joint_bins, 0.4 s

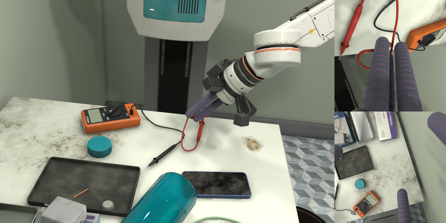R joints 170 -15 -25 94 45 -57 138, 664 -336 409, 57 -10 -81, 34 -87 35, 116. L joints 118 51 55 109 -24 -61 89, 538 95 74, -12 -61 -79, 66 -64 39, 10. Torso joints 566. Camera 1273 96 579, -82 -7 -57, -12 99 5

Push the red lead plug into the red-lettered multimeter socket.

128 128 128 129 128 129 128 255 147 90 131 138 106 124 145 0 129
